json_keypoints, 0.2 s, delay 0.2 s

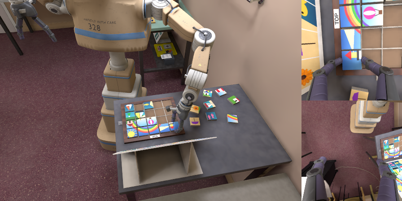R 351 -209 434, 0 0 -100, 0 100 0, 126, tips 0 -74 146, 0 74 147. L 441 410 28, 11 -22 -97, -95 -31 -3, 46, tips 0 31 146, 0 -31 146. Base. Camera 1008 372 860, -65 -10 -75, -14 99 -1
{"right": {"points": [351.5, -209.3, 554.4, 351.3, -282.3, 434.4, 351.4, -136.2, 434.4], "thumb": [0.0, -74.4, 146.1], "index": [0.0, 73.6, 146.7]}, "left": {"points": [428.5, 436.1, 144.2, 410.3, 399.2, 26.7, 472.7, 419.8, 29.0], "thumb": [0.0, 31.5, 145.8], "index": [0.0, -30.9, 146.2]}, "base": [0.0, 0.0, 0.000]}

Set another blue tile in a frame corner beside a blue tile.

{"right": {"points": [351.8, -209.4, 554.2, 351.6, -282.2, 434.1, 351.7, -136.1, 434.4]}, "left": {"points": [420.0, 447.2, 159.4, 391.8, 407.6, 41.4, 474.0, 435.9, 44.3], "thumb": [0.0, 43.0, 145.9], "index": [0.0, -42.5, 146.4]}, "base": [0.1, -0.1, 0.000]}
